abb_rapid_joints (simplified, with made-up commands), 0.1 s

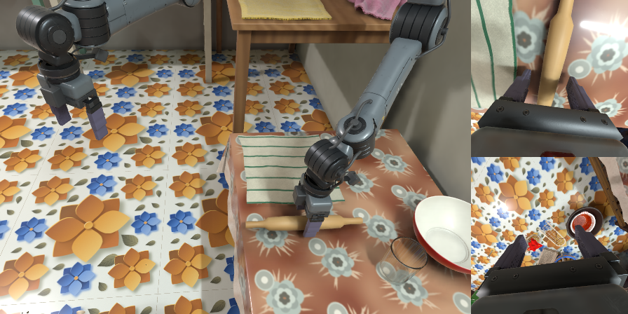R joints 18 2 6 78 4 -96 -10, 531 -309 243, 0 0 -100, 0 100 0, 94. L joints 4 8 -17 63 -19 -63 -27, 388 198 34, 0 0 -100, 87 49 0, 70. Torso joints 373. Base. Camera 890 206 698, -66 -27 -70, -42 91 4
T_ROB_R: MoveAbsJ [17.5,2.3,6.1,78.0,3.7,-95.7,-10.2], v10, fine, tool0;
T_ROB_R: g_MoveTo 94.0;
T_ROB_L: MoveAbsJ [3.7,7.8,-16.6,63.2,-19.3,-63.3,-27.2], v10, fine, tool0;
T_ROB_L: g_MoveTo 70.0;
Set_torso [372.8];
Set_base [0.0,0.0,0.0];

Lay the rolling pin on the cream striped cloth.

T_ROB_R: MoveAbsJ [17.5,2.3,6.1,78.0,3.7,-95.7,-10.3], v10, fine, tool0;
T_ROB_L: MoveAbsJ [4.9,7.6,-17.5,59.8,-18.3,-61.1,-27.6], v150, fine, tool0;
T_ROB_L: g_MoveTo 30.0;
Set_base [-0.2,0.0,0.0];
